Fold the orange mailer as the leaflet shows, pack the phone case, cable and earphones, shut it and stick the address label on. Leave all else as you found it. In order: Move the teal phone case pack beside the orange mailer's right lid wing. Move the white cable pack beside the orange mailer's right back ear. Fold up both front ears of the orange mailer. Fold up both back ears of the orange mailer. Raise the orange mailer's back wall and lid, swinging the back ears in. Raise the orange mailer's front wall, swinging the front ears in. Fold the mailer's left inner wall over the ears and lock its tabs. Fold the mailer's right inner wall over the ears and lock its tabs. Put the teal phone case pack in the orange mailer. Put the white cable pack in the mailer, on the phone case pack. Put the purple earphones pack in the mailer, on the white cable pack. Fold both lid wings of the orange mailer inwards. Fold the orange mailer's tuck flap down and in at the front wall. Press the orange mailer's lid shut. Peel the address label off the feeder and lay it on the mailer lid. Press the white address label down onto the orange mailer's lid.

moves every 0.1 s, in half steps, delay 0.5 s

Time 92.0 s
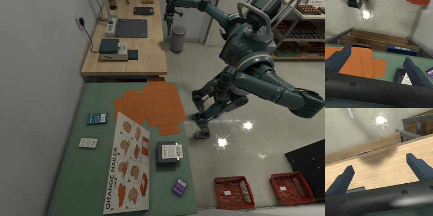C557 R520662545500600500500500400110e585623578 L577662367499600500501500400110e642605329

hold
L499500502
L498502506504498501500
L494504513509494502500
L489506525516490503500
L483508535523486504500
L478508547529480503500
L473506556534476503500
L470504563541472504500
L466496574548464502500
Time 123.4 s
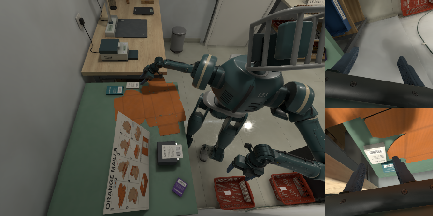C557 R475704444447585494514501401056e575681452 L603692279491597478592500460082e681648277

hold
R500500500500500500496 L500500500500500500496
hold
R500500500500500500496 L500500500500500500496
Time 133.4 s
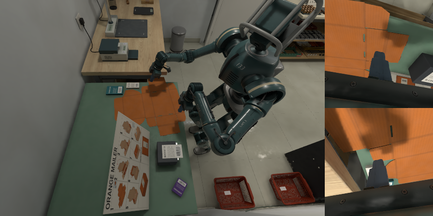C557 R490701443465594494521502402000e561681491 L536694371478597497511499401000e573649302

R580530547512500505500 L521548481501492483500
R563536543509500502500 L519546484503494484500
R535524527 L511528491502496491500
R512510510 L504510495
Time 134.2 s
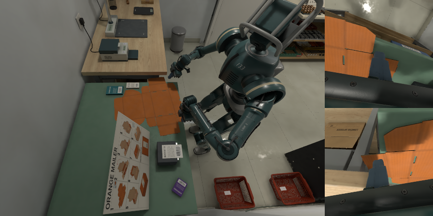C557 R524710461456589509521520404000e587687515 L544713365500600500521500402000e580656299

Re471454531
Re467444535
Re467442532
Re469444527
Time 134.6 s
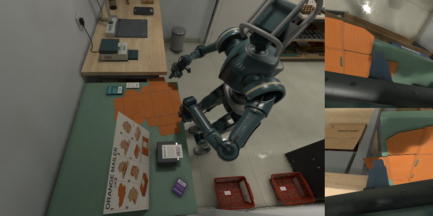C557 R524711461456589510521520404000e587686516 L544713364500600500521500402000e580656298

Re471444522
Re472446518
Re473448514
Re474448512
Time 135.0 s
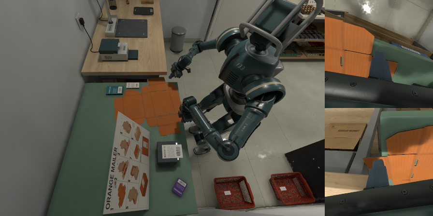C557 R524711461456589510521521404000e581676522 L544713364500600500521500402000e580656298

Re475448508
Re476448506
R500502500e477454502
R500502500e486470501
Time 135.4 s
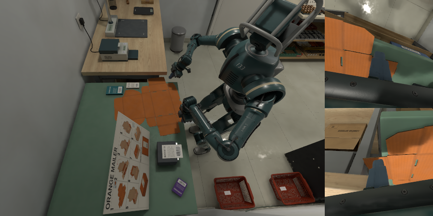C557 R524711461456589510520521404000e575664526 L544713364500600500521500402000e580656298

hold
hold
hold
R500504500 L500504500
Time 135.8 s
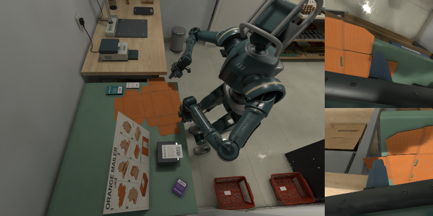C557 R524711461456589510521521404000e570654528 L544713364500600500521500402000e580656298

R497530500 L502528501
R493558502 L503554503501500498500
R494556500 L502554501
R498538499 L499536502500500500500
R503516490 L499516510
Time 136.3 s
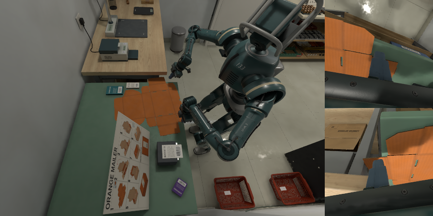C557 R524711461456589510521521404000e569652528 L544713364500600500521500402000e580656298

R504508483 L497510516
R505510473488498495500 L498510509
R504510464474498494500 L498510496
R503512463470498493500 L499510486e509492487
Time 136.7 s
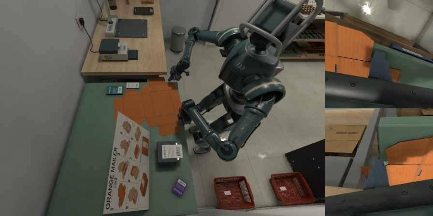C557 R523720462456589510521521404000e570656526 L544722364500600500521500402000e581660300

R501510464470498493500 L498510477
R502510467 L499510476
R502508473487498497500 L499508483
R501500477 L498500490
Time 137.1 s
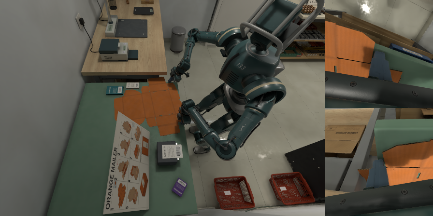C557 R523721459457590507520517404000e570657526 L544722365500600499521499402000e581660300

R501490480 L500490494
R501480483 L499480502
R502472486497498500500e491486498 L499472510
R505470485 L497470516
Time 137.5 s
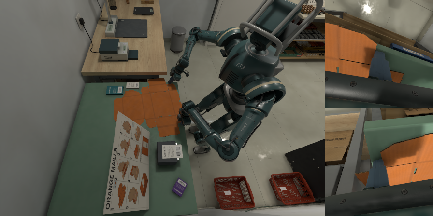C557 R523721457459591495520503402000e572656528 L544722363500600501521501402000e582659298

R505474485 L497474513
R503494497 L500494503
R498518509 L503516490
R498534512 L503532490
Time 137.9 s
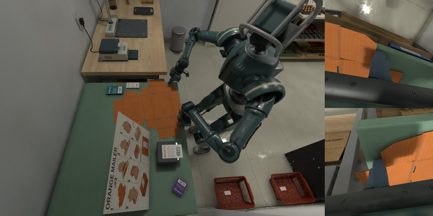C557 R523719454460591493521501402000e571655528 L544720361500600499521499402000e582657297

R499536504 L501534496
R500524500 L498508506
L497476516
L494458526504500501500
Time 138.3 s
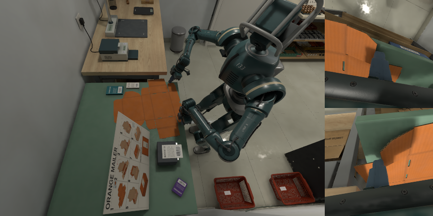C557 R524716454460591492521501402000e571654528 L544717362500600500521499402000e582657297

L490458539512500502500
L488466558520500504500
L485478574525500505500
L484496586526500506500
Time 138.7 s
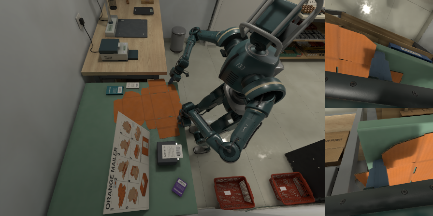C557 R523721455460591491522500402000e572656528 L544721361500600500521500402000e582658298

L484516586523500504500
L484522568517500504500e483524530
L486540559513500503500e484524531
L490548539507500501500
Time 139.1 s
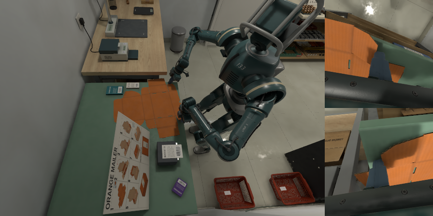C557 R523721456460591493520502402000e572656529 L543712368499600507522507403000e579657299

R501502493 L494540519
R503488487 L498524506
R505470478
R507458464491498498500 L499510502
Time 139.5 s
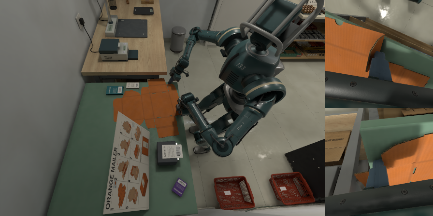C557 R523721456460591493521501402000e572656529 L539715384496598521520522404000e575662307

R509458452487498497500
R515468436480496496500
R518480421474496494500 L499510504503500500500
R524502410472496492500e478520473
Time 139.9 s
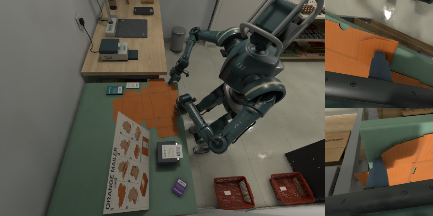C557 R523719455460591493521502402000e571655528 L539720388495597523520523405000e575665308

R512510421478498495500e476522469
R515526434484498494500
R512542442487498497500
R507542464493500499500
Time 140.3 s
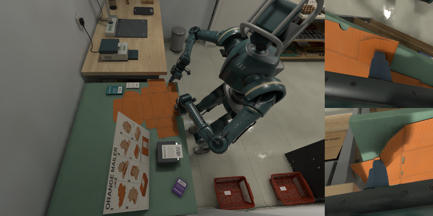C557 R525710447460591485520493402000e569656526 L538720388495597523521523405000e575665308

R504540480
R502526491
hold
hold
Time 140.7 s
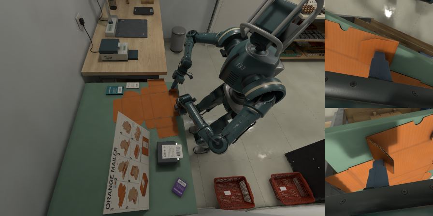C557 R529714431465589472521478405000e565662519 L538720388495597524521524405000e575665308

R498504499501498496500 L499502502
R489466501506496484500 L494464495498500499500
R474426506511494472500 L482422484496500499500
R446414517514494475500 L459414465491500498500
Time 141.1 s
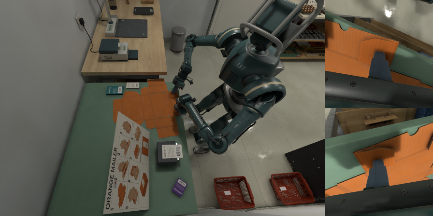C557 R529719428464588470521476405000e565664517 L538720388495597523521524405000e575665308

R424436525516494482500 L440436447488500498500
R404470529515496489500e464464472 L422470434487500497500
R395496531513498498500e469476468 L415496427487500497500
R391508533513500503500e473486467 L412508425487500497500
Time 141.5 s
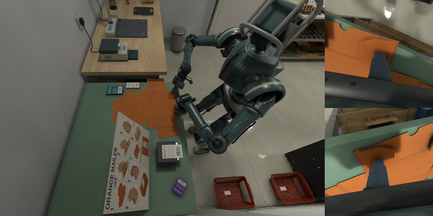C557 R528715428471592472521478405000e561660516 L537716387495597523521523405000e573662308

R389510534513500503500e473488461 L412510425487500500500
R389510534513500503500 L412510425487500500500
R392512531512500505500 L415512427486500498500
R403528530512500505500 L425528434488500498500
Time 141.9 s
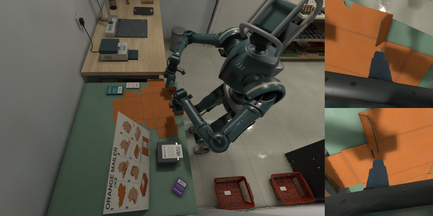C557 R511704433483597481521485403000e553652510 L524705376497599515521515403000e570655308

R420542529510500503500 L439542442490500499500
R453532518 L465532465
R484514507 L486512488
hold
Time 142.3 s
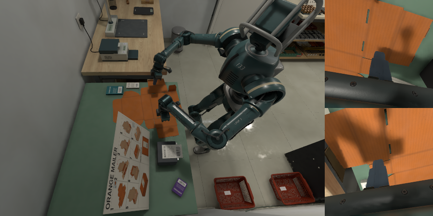C557 R488705440482598490522494403000e547650500 L506706360499600506521506402000e565651312

hold
hold
hold
R497528510513502503500 L493530499e497506510
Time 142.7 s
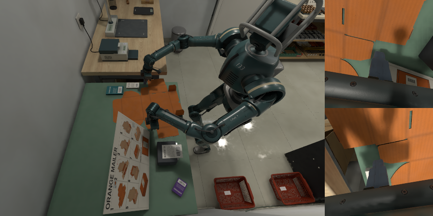C557 R474711444481598495522499402000e544651493 L495712350501600500521500402000e562652317

R494552519525502505500 L488558498500502500500e492516522
R495556512520500504500 L490560499
R497536503 L496538502
R502516494497500500500 L497516510
